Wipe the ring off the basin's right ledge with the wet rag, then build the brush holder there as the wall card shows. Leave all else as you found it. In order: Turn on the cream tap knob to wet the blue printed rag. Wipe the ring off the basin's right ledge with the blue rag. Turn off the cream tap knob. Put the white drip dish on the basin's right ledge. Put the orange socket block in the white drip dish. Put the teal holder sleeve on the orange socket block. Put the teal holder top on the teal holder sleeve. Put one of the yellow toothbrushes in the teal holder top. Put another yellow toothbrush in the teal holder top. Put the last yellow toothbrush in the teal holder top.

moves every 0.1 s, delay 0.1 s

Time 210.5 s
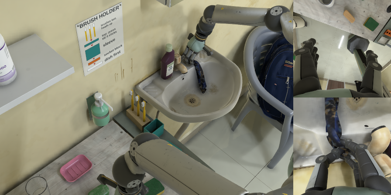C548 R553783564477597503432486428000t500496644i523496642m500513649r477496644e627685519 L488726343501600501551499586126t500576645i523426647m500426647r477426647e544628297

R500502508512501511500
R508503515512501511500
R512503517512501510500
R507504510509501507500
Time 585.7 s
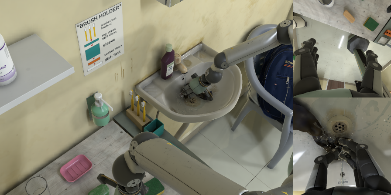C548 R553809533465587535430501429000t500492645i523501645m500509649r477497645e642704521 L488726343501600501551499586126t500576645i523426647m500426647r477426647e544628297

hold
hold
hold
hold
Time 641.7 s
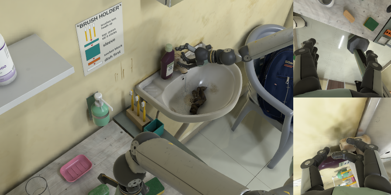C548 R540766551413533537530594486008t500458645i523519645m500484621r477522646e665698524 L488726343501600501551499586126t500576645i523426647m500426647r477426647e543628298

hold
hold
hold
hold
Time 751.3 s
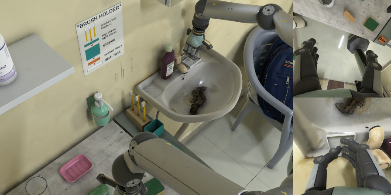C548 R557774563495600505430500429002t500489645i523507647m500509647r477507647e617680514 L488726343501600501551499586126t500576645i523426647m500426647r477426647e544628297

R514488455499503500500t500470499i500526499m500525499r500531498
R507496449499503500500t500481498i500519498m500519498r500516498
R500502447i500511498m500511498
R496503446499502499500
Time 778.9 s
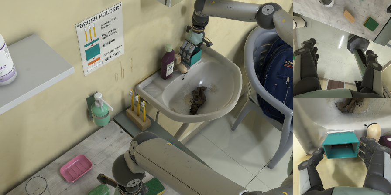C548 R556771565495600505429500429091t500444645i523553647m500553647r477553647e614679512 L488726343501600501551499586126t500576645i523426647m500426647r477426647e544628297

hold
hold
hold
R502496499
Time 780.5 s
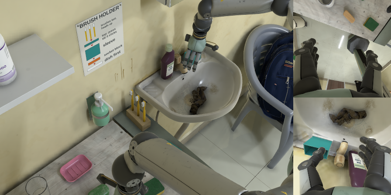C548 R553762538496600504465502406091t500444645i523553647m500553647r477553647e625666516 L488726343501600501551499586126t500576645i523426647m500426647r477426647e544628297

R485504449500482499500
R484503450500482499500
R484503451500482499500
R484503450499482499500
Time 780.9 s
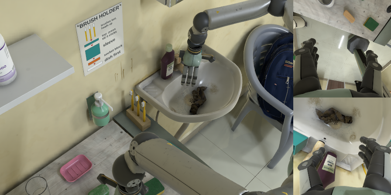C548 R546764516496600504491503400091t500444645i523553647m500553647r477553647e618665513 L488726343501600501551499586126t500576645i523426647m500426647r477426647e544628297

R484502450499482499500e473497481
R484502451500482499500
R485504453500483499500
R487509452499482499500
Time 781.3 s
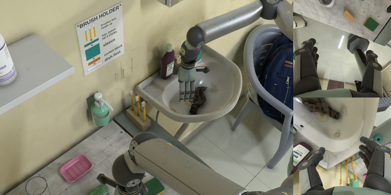C548 R538765495497600503518503402091t500444645i523553647m500553647r477553647e608664505 L488726343501600501551499586126t500576645i523426647m500426647r477426647e544628297

R489513454499482500500
R492517457500482500500
R495523458500482499500
R496526460500483499500e478512477
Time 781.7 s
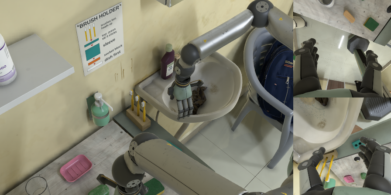C548 R533771474498600501544502410091t500444645i523553647m500553647r477553647e597667497 L488726343501600501551499586126t500576645i523426647m500426647r477426647e544628297

R499531461499482500500e478515475
R500533462499482500500e481518477
R502534464499483500500
R501528469500486500500
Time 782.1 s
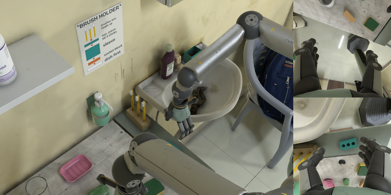C548 R531785457500600500567501426091t500444645i523553647m500553647r477553647e588673487 L488726343501600501551499586126t500576645i523426647m500426647r477426647e544628297

R501520479500490500500
R501511487500494500500
R501505495500497501500
R502502498
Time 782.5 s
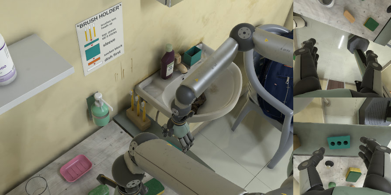C548 R531794447500600500578500437091t500444645i523553647m500553647r477553647e584679480 L488726343501600501551499586126t500576645i523426647m500426647r477426647e544628297

hold
hold
hold
hold
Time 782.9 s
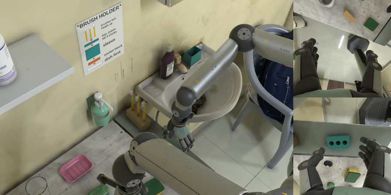C548 R531795446499600500578501438091t500444645i523553647m500553647r477553647e584679480 L488726343501600501551499586126t500576645i523426647m500426647r477426647e544628297

hold
R501499501
R501499502
R501499502
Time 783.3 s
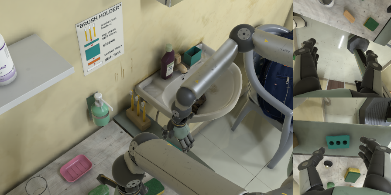C548 R531795446499600500578501438091t500444645i523553647m500553647r477553647e584679480 L488726343501600501551499586126t500576645i523426647m500426647r477426647e544628297

hold
hold
R498505501
R495512502500500499500
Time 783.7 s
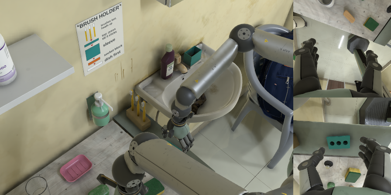C548 R531795447499600500578501438091t500444645i523553647m500553647r477553647e584679480 L488726343501600501551499586126t500576645i523426647m500426647r477426647e544628297

R493520502499501499500
R493524502
R497522501
R500515501
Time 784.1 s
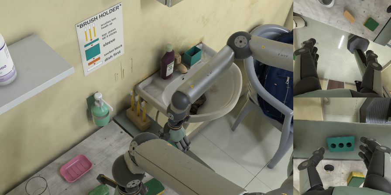C548 R528803447501600499578499437091t500444645i523553647m500553647r477553647e582686476 L488726343501600501551499586126t500576645i523426647m500426647r477426647e544628297

R501507500
R502501500
hold
hold
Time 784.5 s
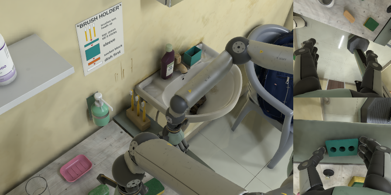C548 R527807447500600499578499437091t500444645i523553647m500553647r477553647e581689475 L488726343501600501551499586126t500576645i523426647m500426647r477426647e544628297

Rt500505500i500498500m500499500r500499500
Rt500508500i500495500m500495500r500496500
hold
Rt500503500i500495500m500495500r500495500
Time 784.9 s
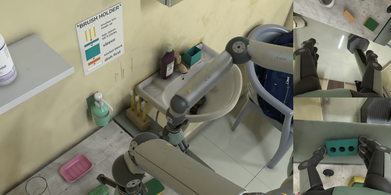C548 R527807447500600499578499437087t500448645i523552647m500552647r477553647e581689475 L488726343501600501551499586126t500576645i523426647m500426647r477426647e544628297

Ri500495500m500495500r500495500
Ri500495500m500495500r500495500
Rt500502500i500495500m500495500r500495500
Rt500498500i500499500m500495500r500495500
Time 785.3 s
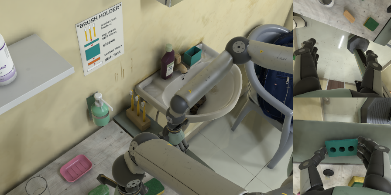C548 R527807447500600499578499437078t500450645i523546647m500547647r477547647e581689475 L488726343501600501551499586126t500576645i523426647m500426647r477426647e544628297

Ri500501500m500501500r500495500
Rt500504500i500498500m500499500r500499500
Rt500513500i500495500m500496500r500497500
Rt500520499i500491500m500492500r500494500
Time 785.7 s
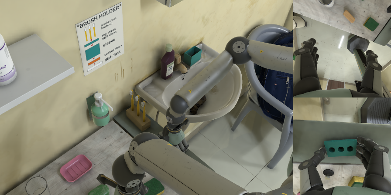C548 R527807447500600499578500437079t500448645i523545647m500545647r477544647e581689475 L488726343501600501551499586126t500576645i523426647m500426647r477426647e544628297

Rm500491500r500492500
Rt500518498i500489499m500489499r500490499
R501498500
R501491500
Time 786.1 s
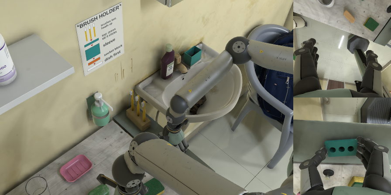C548 R527807447500600499578499437075t500452645i523545647m500545647r477545647e581689475 L488726343501600501551499586126t500576645i523426647m500426647r477426647e544628297

R502482502500501500500t500518499
R503471508500505500500
R504462516500509500500
R504457523500514500500e510472517
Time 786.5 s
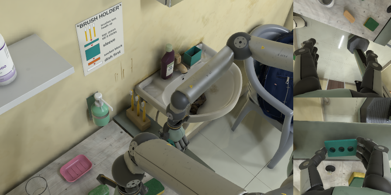C548 R528800449500600500576499435075t500451645i523544646m500544646r477544647e582685478 L488726343501600501551499586126t500576645i523426647m500426647r477426647e544628297

R505456528500517500500
R505457530500518500500
R506462531500518500500
R509471536500518500500
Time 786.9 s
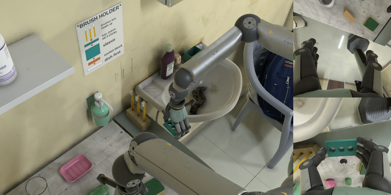C548 R529781460500600500558500419075t500451645i523544646m500544646r477544647e589673488 L488726343501600501551499586126t500576645i523426647m500426647r477426647e544628297

R513482542500518500500
R516489547500519499500
R517491548500518500500
R517491550500518500500
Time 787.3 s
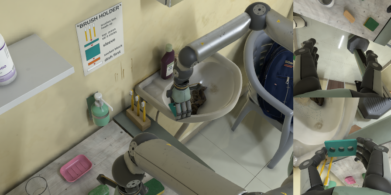C548 R533772477500600500534500406075t500451645i523544646m500544646r477544647e598669498 L488726343501600501551499586126t500576645i523426647m500426647r477426647e544628297

R517490550500518500500e522497518
R517490548500518500500e520497515
R517490548500519500500e520497514
R517490548500519500500
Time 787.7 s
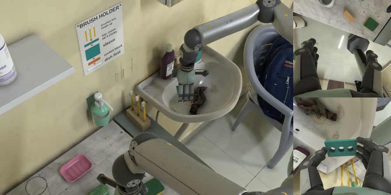C548 R540769499500600500507500400075t500451645i523544646m500544646r477544647e609667507 L488726343501600501551499586126t500576645i523426647m500426647r477426647e544628297

R517490548500518500500
R517490549500518500500
R517490549501518500500
R517490549501518500500
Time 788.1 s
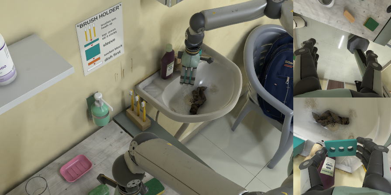C548 R547765520500600499479499402075t500451645i523544646m500544646r477544647e617667513 L488726343501600501551499586126t500576645i523426647m500426647r477426647e544628297

R516490548500518500500
R515490548500518500500
R514489549500519500500
R511489547500518500500
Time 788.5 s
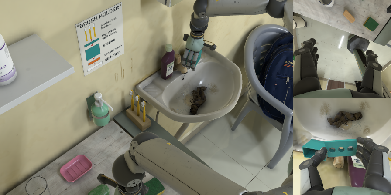C548 R554760542500600500453500412075t500451645i523544646m500544646r477544647e620668514 L488726343501600501551499586126t500576645i523426647m500426647r477426647e544628297

R509491546501517500500e471510484
R505498536501513500500e464518478
R502504525501509500500
R500507513
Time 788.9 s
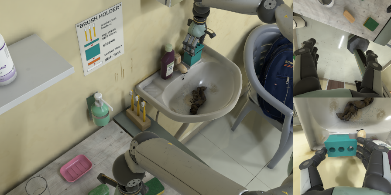C548 R557758561500600499433499426075t500451645i523544646m500544646r477544647e610672509 L488726343501600501551499586126t500576645i523426647m500426647r477426647e544628297

R500507504
R502506501
R503503500
hold
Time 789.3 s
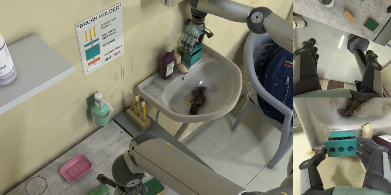C548 R556761565500600500430500429075t500451645i523544646m500544646r477544647e604679505 L488726343501600501551499586126t500576645i523426647m500426647r477426647e544628297

hold
hold
hold
hold
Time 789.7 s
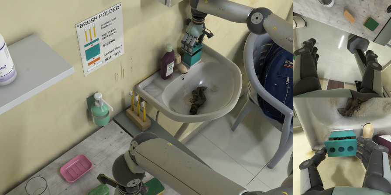C548 R556761565500600500430500429075t500451645i523544646m500544646r477544647e604679505 L488726343501600501551499586126t500576645i523426647m500426647r477426647e544628297

hold
hold
hold
hold
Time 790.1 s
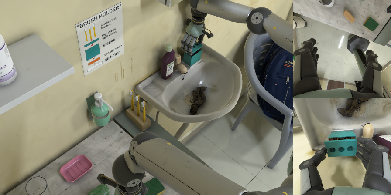C548 R556761565500600500430500429075t500451645i523544646m500544646r477544647e604679505 L488726343501600501551499586126t500576645i523426647m500426647r477426647e544628297

hold
R504504497500501501500
R505510495500501503500
R504510495500500504500
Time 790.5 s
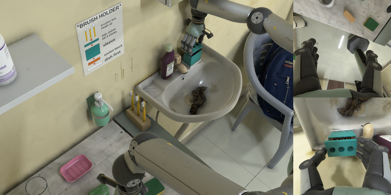C548 R556762565500600500430500429075t500451645i523544646m500544646r477544647e605679505 L488726343501600501551499586126t500576645i523426647m500426647r477426647e544628297

R501501496502500505500e523498517
R503499499500500500500e494504496
R504500500
hold
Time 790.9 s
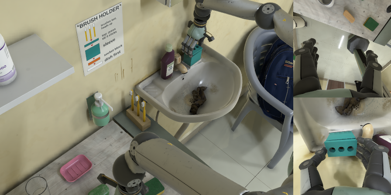C548 R558765564496600501429498429075t500451645i523544646m500544646r477544647e610679510 L488726343501600501551499586126t500576645i523426647m500426647r477426647e544628297

hold
hold
hold
hold
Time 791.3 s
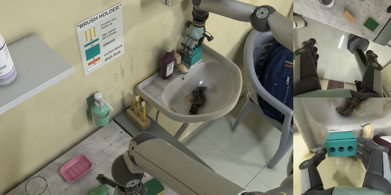C548 R556764564497600500429498429075t500451645i523544646m500544646r477544647e609679508 L488726343501600501551499586126t500576645i523426647m500426647r477426647e544628297

R503499498501500501500
R502497497502499501500
R501496497502499502500
R501497498501500503500
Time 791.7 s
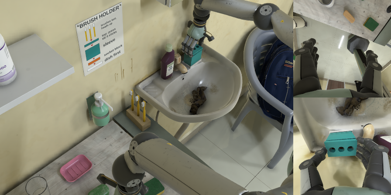C548 R557764564496600502430498429075t500451645i523544646m500544646r477544647e612678511 L488726343501600501551499586126t500576645i523426647m500426647r477426647e544628297

hold
R502501498
R501502498
hold
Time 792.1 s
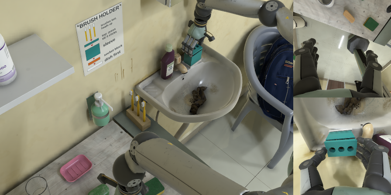C548 R557764564493600503430497429075t500451645i523544646m500544646r477544647e616677513 L488726343501600501551499586126t500576645i523426647m500426647r477426647e544628297

R504500498
R506500498
R505501499500500499500
R503501499500500498500
